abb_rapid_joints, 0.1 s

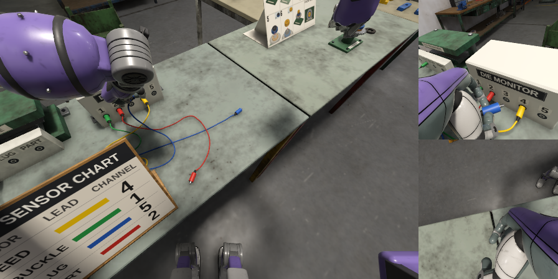R joints 140 48 -105 92 -99 93 50, 598 -316 321, 80 -31 -51, -57 -13 -82, 16, tips 17 25 106, 17 68 108, 6 43 74, -10 40 66. L joints 113 46 -101 117 -125 106 -13, 503 224 137, 37 -8 -92, -3 -100 8, 2, tips 19 -34 106, 18 -57 108, 6 -45 62, -10 -43 55. Torso joints 440. Base. Head 0 59. Camera 150 0 488, 51 0 -86, 0 -100 0
T_ROB_R: MoveAbsJ [140.0,47.6,-104.8,92.2,-99.3,93.0,49.7], vmax, fine, tool0;
T_ROB_R: g_MoveTo 15.6;
T_ROB_R: Set_thumb [17.1,25.3,106.3];
T_ROB_R: Set_index [17.4,68.3,107.6];
T_ROB_R: Set_middle [6.4,43.5,73.7];
T_ROB_R: Set_ring [-10.1,40.5,65.5];
T_ROB_L: MoveAbsJ [113.4,45.9,-100.7,117.4,-125.3,105.7,-12.7], vmax, fine, tool0;
T_ROB_L: g_MoveTo 2.1;
T_ROB_L: Set_thumb [18.6,-34.2,105.8];
T_ROB_L: Set_index [18.5,-57.5,107.6];
T_ROB_L: Set_middle [6.5,-45.1,62.3];
T_ROB_L: Set_ring [-9.9,-43.1,55.4];
Set_torso [440.0];
Set_base [0.0,0.0,0.0];
Set_head [0.1,59.1];

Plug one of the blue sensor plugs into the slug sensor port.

T_ROB_R: MoveAbsJ [140.2,47.6,-104.8,92.2,-99.3,93.1,49.6], vmax, fine, tool0;
T_ROB_R: g_MoveTo 15.8;
T_ROB_R: Set_thumb [17.0,25.1,106.3];
T_ROB_R: Set_index [17.4,68.4,107.5];
T_ROB_R: Set_middle [6.4,43.5,73.8];
T_ROB_R: Set_ring [-10.1,40.7,65.7];
T_ROB_L: MoveAbsJ [112.6,52.2,-102.6,118.7,-124.3,104.8,-8.7], vmax, fine, tool0;
T_ROB_L: g_MoveTo 0.0;
T_ROB_L: Set_thumb [19.6,-42.2,101.8];
T_ROB_L: Set_index [20.5,-49.5,103.6];
T_ROB_L: Set_middle [6.5,-45.9,61.5];
T_ROB_L: Set_ring [-9.9,-43.1,55.3];
Set_base [0.1,0.1,0.0];
